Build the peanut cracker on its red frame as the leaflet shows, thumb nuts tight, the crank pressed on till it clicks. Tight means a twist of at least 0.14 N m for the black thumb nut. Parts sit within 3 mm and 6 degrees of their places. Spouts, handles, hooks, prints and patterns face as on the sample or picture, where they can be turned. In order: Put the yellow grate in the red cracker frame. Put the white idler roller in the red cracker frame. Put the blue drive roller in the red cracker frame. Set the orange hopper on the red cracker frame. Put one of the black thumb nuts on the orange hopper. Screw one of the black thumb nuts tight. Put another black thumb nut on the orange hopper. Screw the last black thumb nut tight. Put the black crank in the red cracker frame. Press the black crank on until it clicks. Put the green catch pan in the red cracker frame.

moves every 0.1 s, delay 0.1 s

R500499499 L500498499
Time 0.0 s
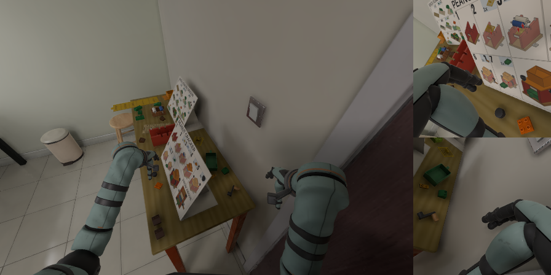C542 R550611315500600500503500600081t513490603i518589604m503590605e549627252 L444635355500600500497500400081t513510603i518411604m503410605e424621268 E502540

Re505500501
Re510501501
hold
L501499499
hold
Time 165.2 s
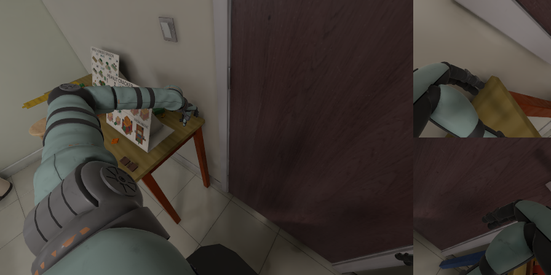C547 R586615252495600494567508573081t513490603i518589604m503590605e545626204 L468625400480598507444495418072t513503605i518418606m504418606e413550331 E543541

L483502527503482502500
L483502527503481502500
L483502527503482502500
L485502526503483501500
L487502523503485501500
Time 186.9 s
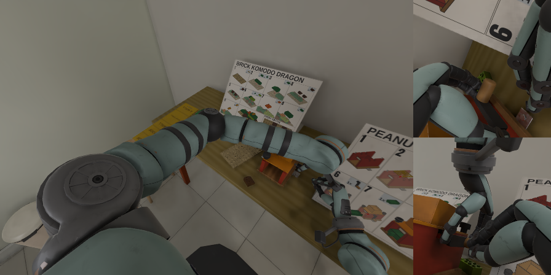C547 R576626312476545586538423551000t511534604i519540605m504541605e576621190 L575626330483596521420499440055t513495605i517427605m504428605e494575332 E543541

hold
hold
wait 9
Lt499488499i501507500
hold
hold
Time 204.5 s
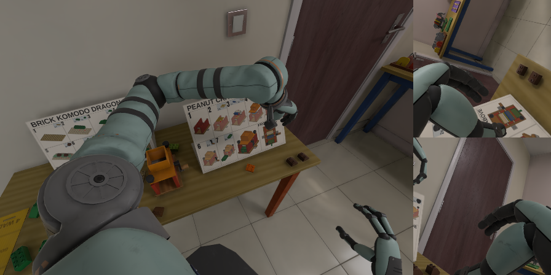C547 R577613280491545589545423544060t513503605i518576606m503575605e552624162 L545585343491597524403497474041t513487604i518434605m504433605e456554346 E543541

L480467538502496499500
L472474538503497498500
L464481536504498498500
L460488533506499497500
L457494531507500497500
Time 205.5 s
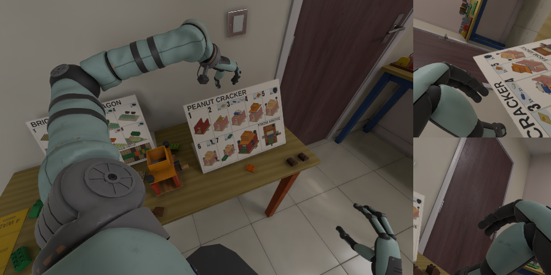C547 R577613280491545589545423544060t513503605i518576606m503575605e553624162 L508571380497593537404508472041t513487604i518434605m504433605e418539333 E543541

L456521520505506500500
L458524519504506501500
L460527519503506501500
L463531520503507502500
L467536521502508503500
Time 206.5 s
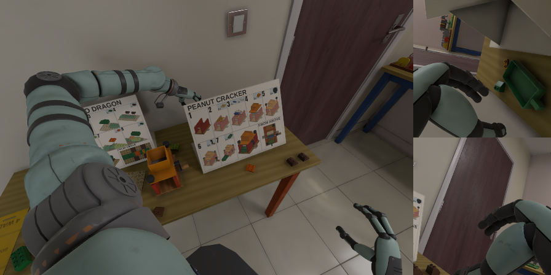C547 R577613280491546589545423544060t513503605i518576606m503575605e553624162 L472611404503592540400504499041t513487604i518434605m504433605e413549331 E543541

L512524507496503503500
L509513503497502502500
L504505500
hold
hold
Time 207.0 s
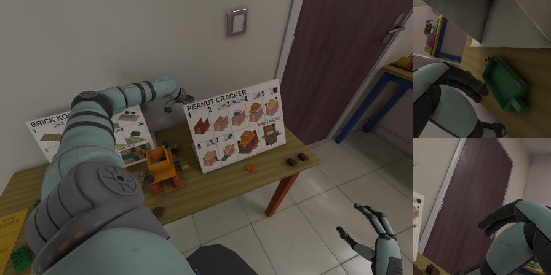C547 R577613280491545589545423544060t513503605i518576606m503575605e553624161 L476621407501594534400500504041t513487604i518434605m504433605e419558335 E543541

L500497499
L501498499
L503504500
L505512500e507507503
L509522500
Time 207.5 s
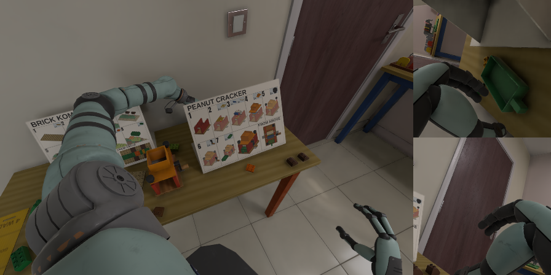C547 R577613280491545589545423544060t513503605i518576606m503575605e553624162 L477623408501594534400500504041t513487604i518434605m504433605e420559335 E543541

L513530501
L511529502
L506523503
L503516503
L501511503
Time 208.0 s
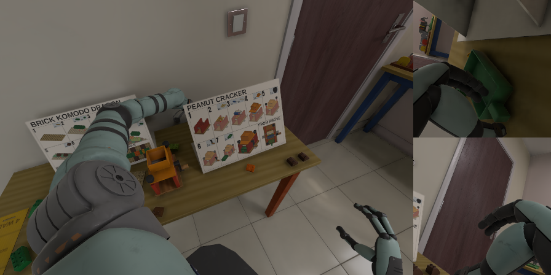C547 R577613280491546589545423544060t513503605i518576606m503575605e553624161 L481638409502594534400500504041t513487604i518434605m504433605e427569337 E543541

L500505501
hold
hold
Lt500497500i500503500m500502500
Lt500495500i500505500m500504500
Li500505500
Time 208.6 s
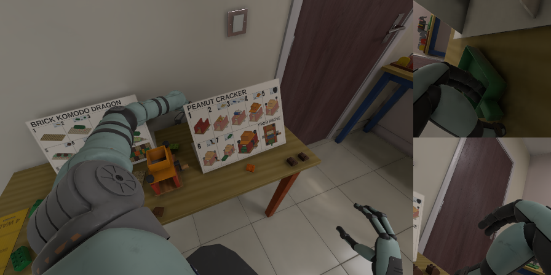C547 R577613280491545589545423544060t513503605i518576606m503575605e553624161 L481641410501594534400500504039t513486604i518435605m504434605e430572337 E543541

Lt500496500i500505500m500504500
Lt500496500i500505500m500504500
Li500505500m500504500
Lt500496500i500505500m500504500
Lt500496500i500505500m500504500
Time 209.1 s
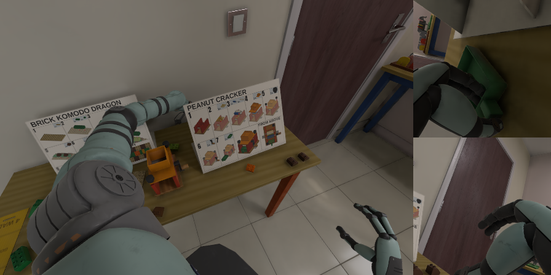C547 R577613280491545589545423544060t513503605i518576606m503575605e553624161 L481641410501594534400500504025t513480604i518444605m504441605e430572337 E543541

Lt500501500i500499500m500504500
Li500499500m500504501
Lt500499500i500502500m500499501
Lt500490498i500507498m500500499
Lt501483496i500511497m500503498
Lt502480494i499513496m500506498
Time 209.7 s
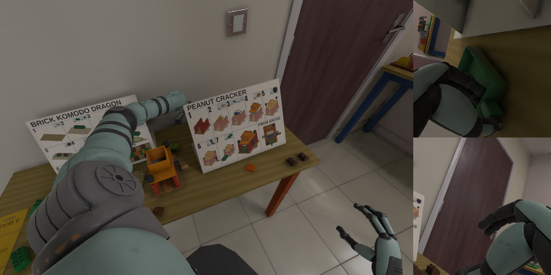C547 R577613280491545589545423544060t513503605i518576606m503575605e553624161 L481641410501594534400500504022t513479604i518445605m504444605e430572337 E543541

hold
Li499513496
hold
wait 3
L501497498
hold
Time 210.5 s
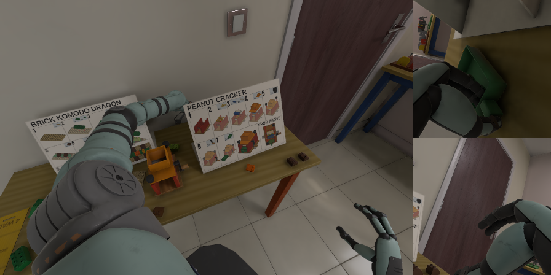C547 R577613280491545589545423544060t513503605i518576606m503575605e553624161 L482641410501594534400500504021t513478604i517445605m504444605e430572337 E543541

hold
hold
L500493498
L500488498
L500483498
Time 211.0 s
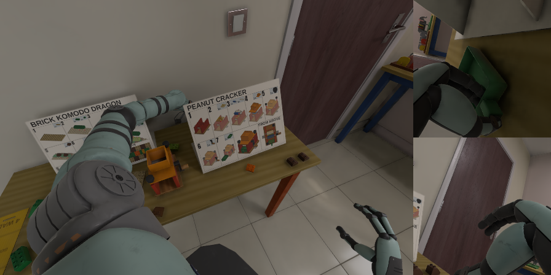C547 R577613280491545589545423544060t513503605i518576606m503575605e553624161 L482638410501594534400500504021t513478604i517445605m504444605e429570337 E543541

L499478497
L499479497
L499484497
L499491498
hold
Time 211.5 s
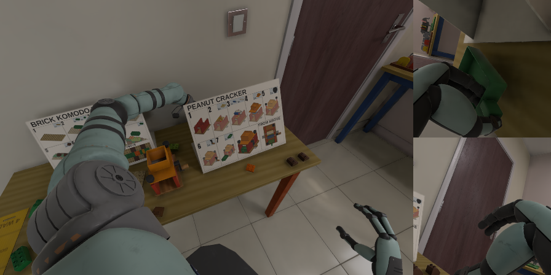C547 R577613280491545589545423544060t513503605i518576606m503575605e553624161 L481631409501594534400500504021t513478604i517445605m504444605e425565337 E543541

hold
L500492498
L500483498500499500500
L500471498500497500500e494479500
L500460498500496500500e493472500
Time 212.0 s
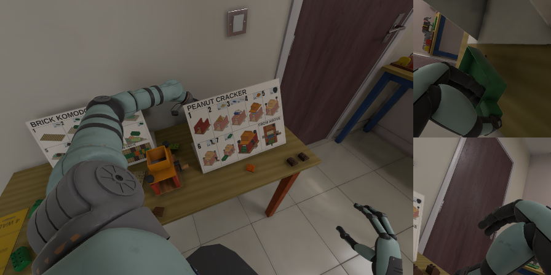C547 R577613280491545589545423544060t513503605i518576606m503575605e553624161 L481624409500594534400500502021t513478604i517445605m504444605e423560337 E543541

L499452497500494499500
L500447496500493499500
L503446493500491500500
L507448491500488500500
L511453487500485500500
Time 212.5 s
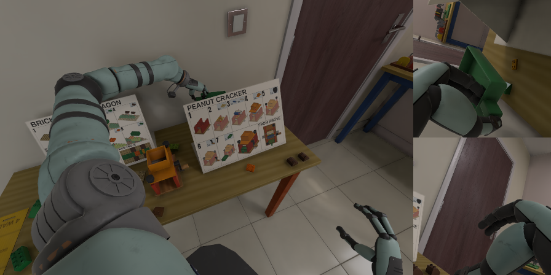C547 R577613280491545589545423544060t513503605i518576606m503575605e553624161 L482600407496594534401500488021t513478604i517445605m504444605e419546334 E543541

L515459484500483500500
L517464483499482499500
L516467483499482499500
L516467483500482500500
L516467484500482500500
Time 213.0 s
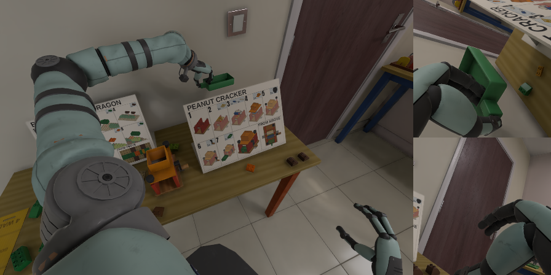C547 R577613280491545589545423544060t513503605i518576606m503575605e553624162 L490578398484594531411500454021t513478604i517445605m504444605e418534332 E543541

L515470485500483499500
L514474486500485499500
L510480490500489500500
L506487493500494500500
hold
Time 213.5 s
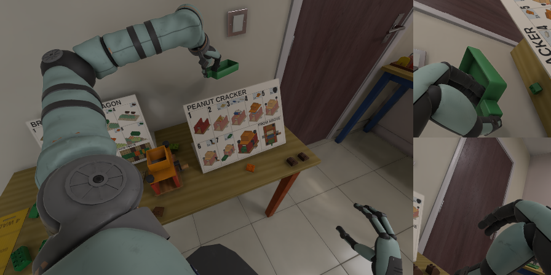C547 R577613280491545589545423544060t513503605i518576606m503575605e552624162 L496567393478594526424500435021t513478604i517445605m504444605e422533334 E543541

L500497498
hold
hold
hold
B498494507
B493485519
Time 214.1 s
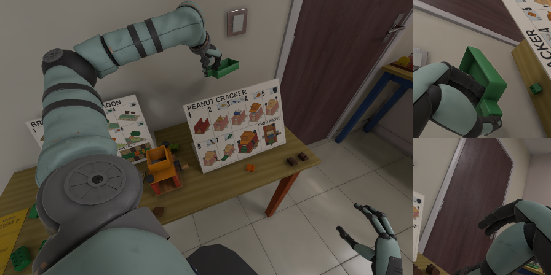C547 R577613280491546589545423544060t513503605i518576606m503575605e552624161 L496566393478594526425500434021t513478604i517445605m504444605e423533335 E543541

B489474532
B485464543
L502494493501499500500 B482455553
B479449562
B478444568
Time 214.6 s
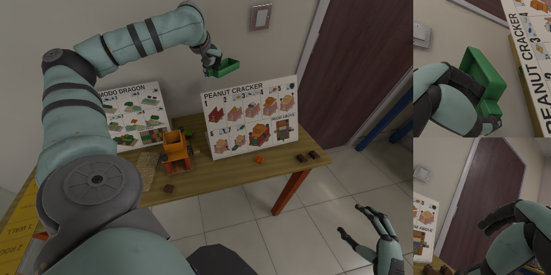C547 R578613279491545589545423544060t513503605i518576606m503575605e551623162 L497566392478594526425501434021t513478604i517445605m504444605e425533339 E543541

B477440572
B477440572
B478441571
B479444567
B480450560
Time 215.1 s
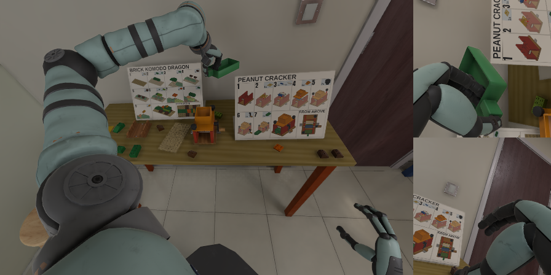C547 R578613280491545589545423544060t513503605i518576606m503575605e550624164 L497566393478594526425501434021t513478604i517445605m504444605e425533340 E543541

B483458552
B486466542
B490476529
B494487516
hold
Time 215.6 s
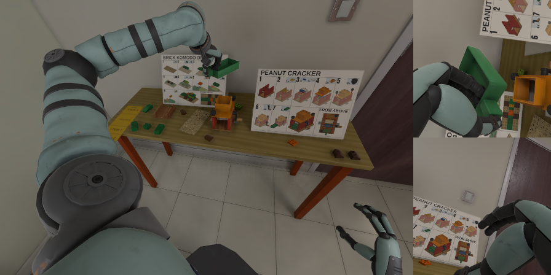C547 R577613281491545589545423544060t513503605i518576606m503575605e552624164 L497565393477594526425501434021t513478604i517445605m504444605e423533337 E543541

hold
hold
hold
Lt501483495i500514495m500506497
hold
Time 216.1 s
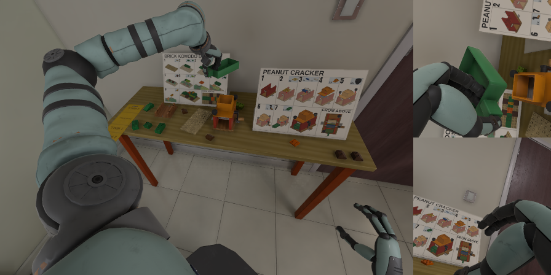C547 R577613280491546589545423544060t513503605i518576606m503575605e553624161 L496566392478594526425500434021t513478604i517445605m504444605e423533334 E543541

hold
hold
L500502495501499499500
L500506489502498498500
L503513479503496497500
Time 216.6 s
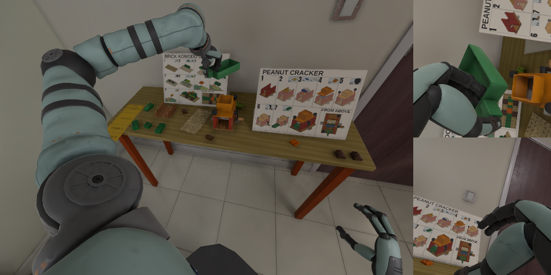C547 R577613280491546589545423544060t513503605i518576606m503575605e553624161 L497567390478594527426502433021t512478604i518446605m503444605e421533333 E543541

L506521471504493496500
L512528467504491497500
L516534466502489499500
L516538467501487500500
L512541468501485501500
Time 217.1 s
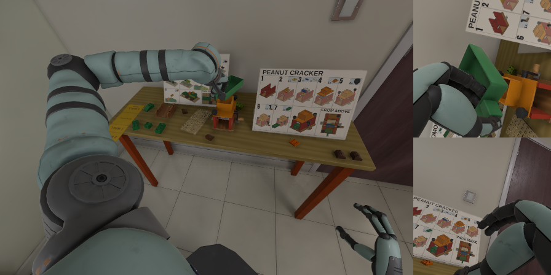C547 R577613280491545589545423544060t513503605i518576606m503575605e553624162 L502582376477593529438509422021t512478604i518446605m503444605e422536335 E543541

L507543471501484502500t503482495i499513496
L503545474500484503500
L499547478500483502500
L496548482500483501500
L494549489499484499500
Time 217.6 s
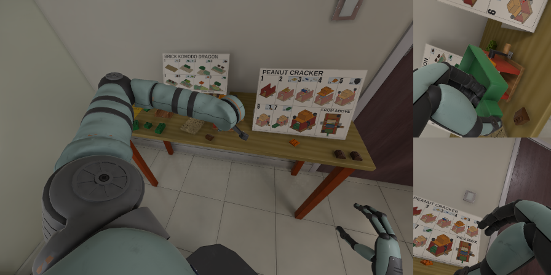C547 R577613280491545589545423544060t513503605i518576606m503575605e552624162 L504608362466592521464508407021t513478604i518446605m503444605e437551343 E543541

L493549494498485498500
L493544500497487497500e508522499
L494537504496490496500e504516498
L496525505497494497500
L498514504498497498500
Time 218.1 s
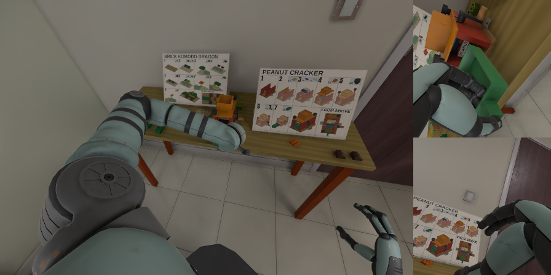C547 R577613280491545589545423544060t513503605i518576606m503575605e552624161 L501634361467594507488503401021t513478604i518446605m503445605e443565343 E543541

L499505501
hold
hold
L500499502500501499500
L500500505500502498500
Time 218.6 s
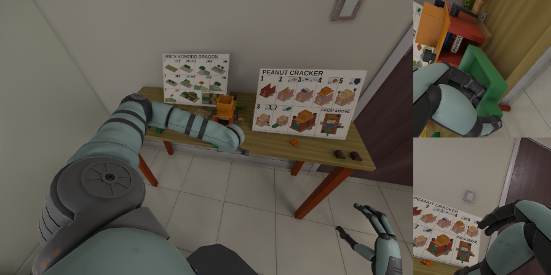C547 R577613280491545589545423544060t513503605i518576606m503575605e552624162 L501636362468595506489502401021t513478604i518446605m503445605e442566343 E543541

L500499508
L500499509500501499500
L502499508499502500500
L502498507
L502498507500502500500
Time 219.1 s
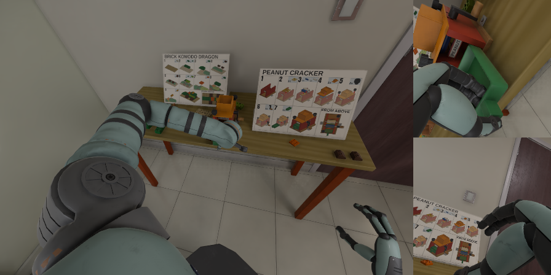C547 R577613280491545589545423544060t513503605i518576606m503575605e552624162 L501636367469595505486501401021t513478604i518446605m503445605e442566342 E543541

L500498509500503499500
L499499512500503500500
L499500514500503500500
L500500514500504500500t503481494i499514495m500505498
L500499513501503500500
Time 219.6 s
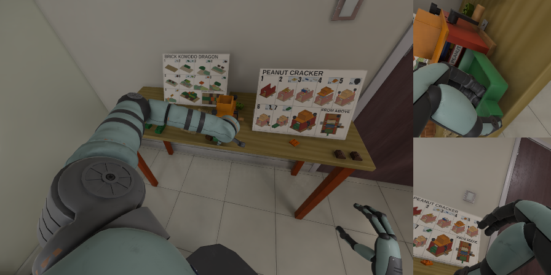C547 R577613280491545589545423544060t513503605i518576606m503575605e552624162 L501637373470595506481500402021t513478604i518446605m503445604e441565342 E543541

L500499512501502499500
L501499511
L502499512501501500500
L503499513
L503498512
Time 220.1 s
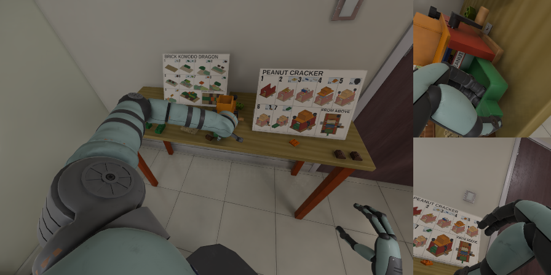C547 R577613280491545589545423544060t513503605i518576606m503575605e552624162 L502638381470595508478501403021t513478604i518446605m503445604e441565343 E543541

L503498509501500499500
hold
L500498500501500500500
hold
hold
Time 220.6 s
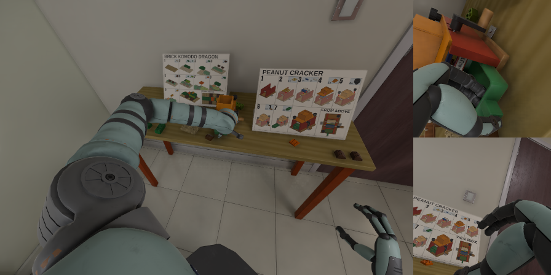C547 R577613280491545589545423544060t513503605i518576606m503575605e552624162 L503638384471595509477502403021t513478604i518446605m503445604e443566343 E543541

Lt502486496i499511496m500503499
Lt501495499i500504499m500501500
Lt500501500i500499500m500499500
Lt500501500i500499500m500499500
Lt500501500i500498500m500498500
Lt500502500i500498500m500497500
Lt500504500i500496500m500496500
Lm500498500
Lt500502500i500496500m500499500
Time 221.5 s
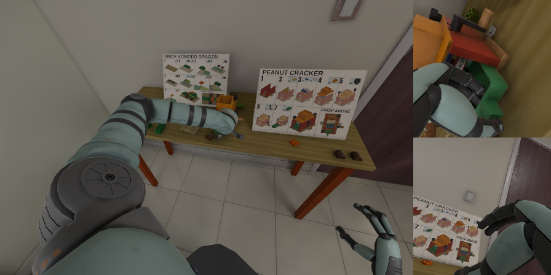C547 R577613280491545589545423544060t513503605i518576606m503575605e552624162 L503638384471595509477502403030t513483604i518441606m503440605e443566343 E543541

Li500498500m500499500
L500497499t500499500
L500492498504501498500
L499488497509501496500
L497487495512501495500
L497489492514501495500t500497500i499504500m500502500
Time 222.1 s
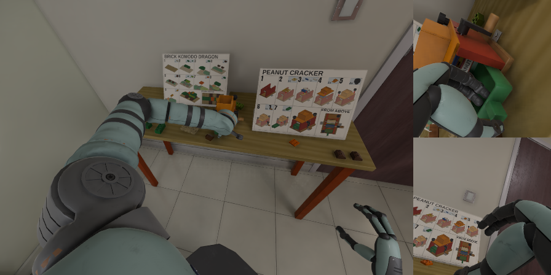C547 R577613280491545589545423544060t513503605i518576606m503575605e552624161 L503635384474595518477512403032t513483604i518438606m503439605e439565342 E543541

L495493486516502494500t500495500i499506500m500508500
L493498480516502494500t500495500i500506500m500507501
L492502477516501493500t500496500i500506500e491512495
L492505477516501493500t500496500i500505500m500504500
L494509483516502494500t500496500
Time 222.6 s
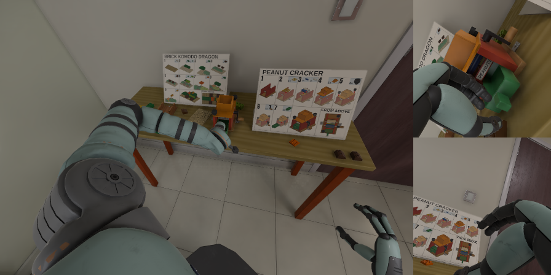C547 R577613280491545589545423544060t513503605i518576606m503575605e553624162 L500633377485589543477539411020t513478604i518445606m503446606e434569340 E543541

L496511490515502494500t500496500
L498512497513501495500t500496499i500504499m500502499
L500510502511501496500t500499500i500500499m501500500
L500506502507501497500t500499500i500499500m500499500
L500501500m500499500
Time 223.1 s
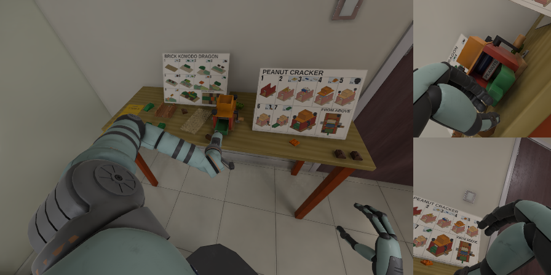C547 R577613280491545589545423544060t513503605i518576606m503575605e552624162 L499638374495576565480563425011t513473604i518450605m503449605e434579336 E543541

hold
hold
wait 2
L499499500
hold
hold
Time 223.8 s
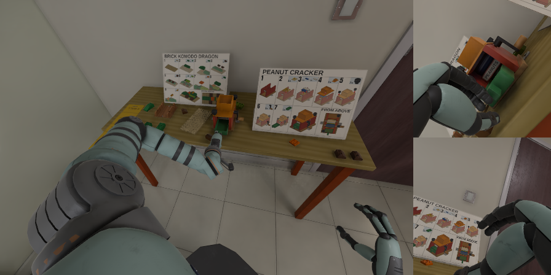C547 R577613280491545589545423544060t513503605i518576606m503575605e552624162 L499639374497575566481565426012t513473604i518448605m503448605e434580336 E543541

hold
L501498503500499501500
L503498508
L504498513
L504498516e508493505
L505498517
